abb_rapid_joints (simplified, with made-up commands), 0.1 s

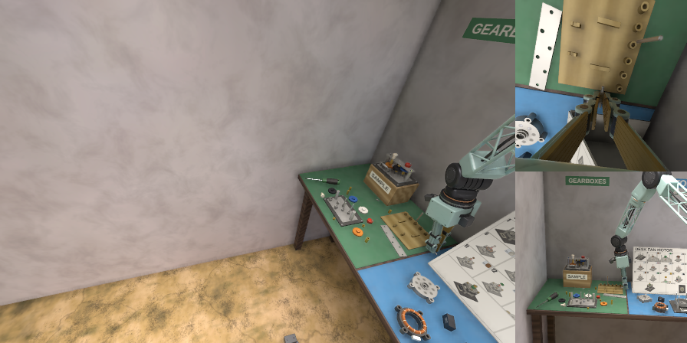R joints 4 50 101 -20 33 -35, 804 -121 846, -6 -18 -98, 75 -66 8, 8. Torso joints 158. Camera 52 255 1598, 66 41 -63, 53 -85 0
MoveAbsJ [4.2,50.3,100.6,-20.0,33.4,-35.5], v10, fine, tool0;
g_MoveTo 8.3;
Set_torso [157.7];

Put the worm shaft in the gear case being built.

MoveAbsJ [3.5,49.4,100.7,-19.8,34.0,-35.0], v40, fine, tool0;
g_MoveTo 0.0;
